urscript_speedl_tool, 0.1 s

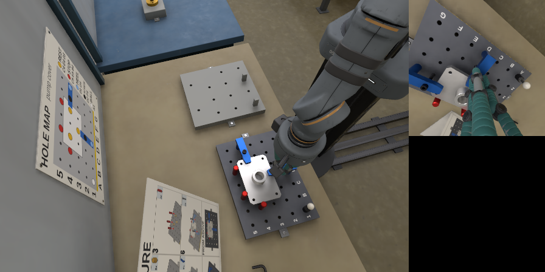R 192 663 248, 0 100 0, 100 0 4, 12. Base. Camera 1606, -4 88 47, 100 4 0

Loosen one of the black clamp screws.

speedl(in_tool([-0.005, 0.005, -0.001, -0.01, -0.01, -2.12]), a=5)
rq_move(255)
set_base([0.000, 0.000, 0.00])
